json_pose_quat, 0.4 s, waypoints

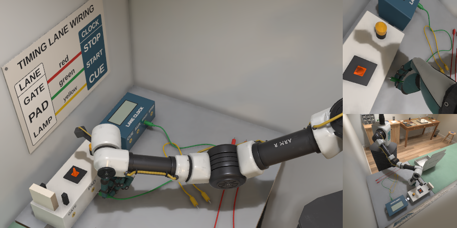R 560 -445 45, 42 27 -87, -71 -49 -50, 5, tips 14 35 124, 24 55 126, 7 56 125, -10 43 56, -22 41 51. Base. Camera 637 320 1052, -24 -69 -68, -95 33 1
{"arm": {"position": [0.560, -0.445, 0.045], "rotation": [0.225, -0.854, 0.451, -0.126], "gripper": 0.005, "thumb": [0.014, 0.035, 0.124], "index": [0.024, 0.055, 0.126], "middle": [0.007, 0.056, 0.125], "ring": [-0.010, 0.043, 0.056], "little": [-0.022, 0.041, 0.051]}, "base": [0.000, 0.000, 0.000]}

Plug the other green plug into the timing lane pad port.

{"arm": {"position": [0.562, -0.447, 0.046], "rotation": [0.228, -0.846, 0.466, -0.120], "gripper": 0.000, "thumb": [0.017, 0.054, 0.117], "index": [0.022, 0.045, 0.122], "middle": [0.006, 0.048, 0.121], "little": [-0.021, 0.040, 0.052]}}
